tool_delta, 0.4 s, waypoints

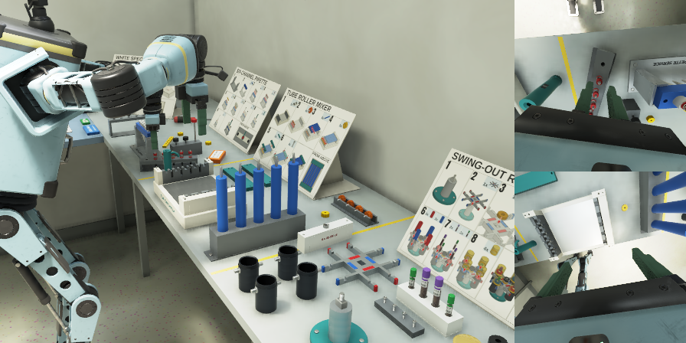R -174 415 1354, 0 100 0, 45 0 -89, 110. L -375 615 1762, -1 100 1, -17 -1 98, 26. Base. Camera 1508, 0 38 93, 100 0 0

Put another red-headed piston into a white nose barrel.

R500500500 L501498542500500500500 B500500500
